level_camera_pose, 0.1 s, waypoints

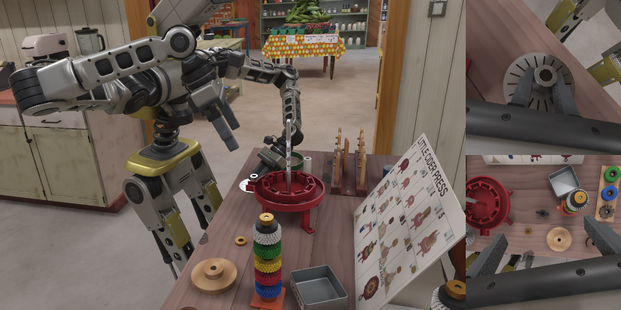R -16 268 708, 42 91 -1, -3 0 -100, 110. L 40 610 1134, -69 64 -33, -43 0 90, 27. Base. Camera 1394, -2 41 91, 100 6 0
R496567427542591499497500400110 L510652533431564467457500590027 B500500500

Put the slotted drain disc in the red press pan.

L511643532431564467458500591019
